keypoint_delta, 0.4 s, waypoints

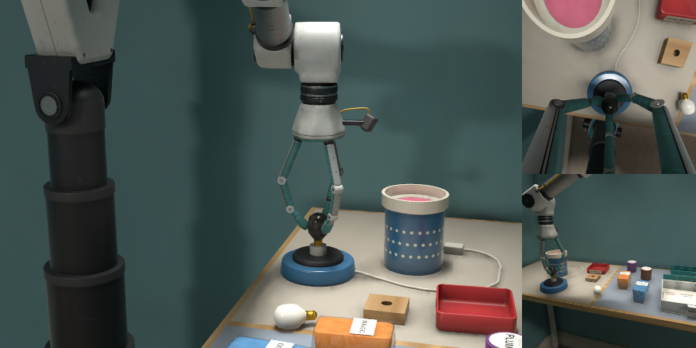R 91 417 1284, 0 100 0, -58 0 -81, 28, tips 0 -19 199, 20 10 200, -17 11 200. Base. Camera 505, 0 25 97, 100 1 0

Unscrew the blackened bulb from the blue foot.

R500499500523501478477500521t500496500i503502500m497502500 B500500500
